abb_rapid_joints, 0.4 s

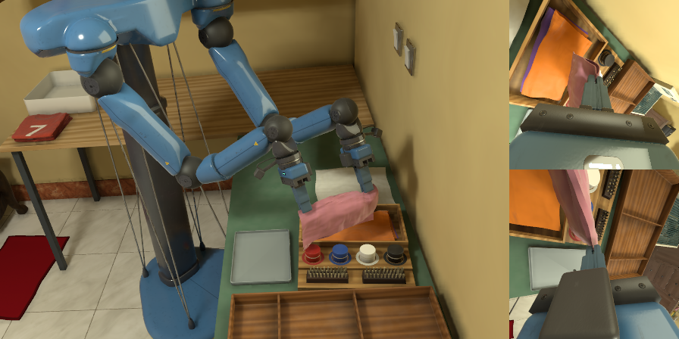R joints -28 31 96 -17 -105 -47, 616 -8 973, 44 -9 -89, 82 -37 44, 2. L joints -3 35 89 4 -99 -109, 696 167 973, 42 -10 -90, 83 -38 42, 2. Torso joints 639. Base. Camera 1306 -828 1798, -61 58 -54, 72 69 -9
T_ROB_R: MoveAbsJ [-27.5,31.0,96.2,-17.1,-105.4,-47.0], vmax, fine, tool0;
T_ROB_R: g_MoveTo 2.4;
T_ROB_L: MoveAbsJ [-3.0,35.2,88.9,4.3,-99.0,-108.8], vmax, fine, tool0;
T_ROB_L: g_MoveTo 2.2;
Set_torso [639.2];
Set_base [0.0,0.0,0.0];

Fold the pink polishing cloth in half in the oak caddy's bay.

T_ROB_R: MoveAbsJ [-31.1,32.1,94.1,-19.2,-105.8,-33.7], vmax, fine, tool0;
T_ROB_R: g_MoveTo 0.0;
T_ROB_L: MoveAbsJ [-1.7,39.0,81.7,5.5,-95.8,-120.7], vmax, fine, tool0;
T_ROB_L: g_MoveTo 0.0;
